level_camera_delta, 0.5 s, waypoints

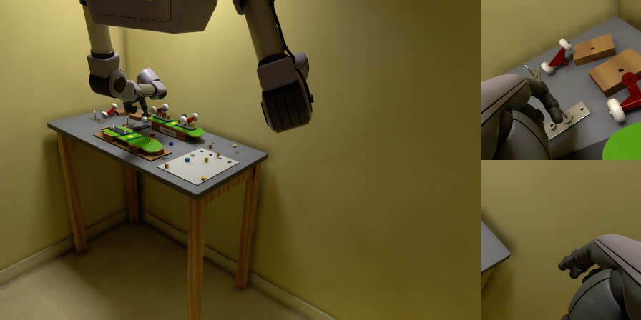R 196 343 1079, 0 100 0, 34 0 94, 96, tips 15 -12 123, 26 105 124, 5 106 125, -16 106 122, -40 102 103. L -437 505 1467, 7 99 11, 91 -2 -42, 28, tips 15 -16 109, 24 -76 110, 5 -43 74, -11 -40 66, -27 -38 59. Base. Camera 1348, 4 43 90, 100 -8 0

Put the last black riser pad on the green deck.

R500500500 L501566500500500500501t500501500i500500500m500500500r500500500l500500500
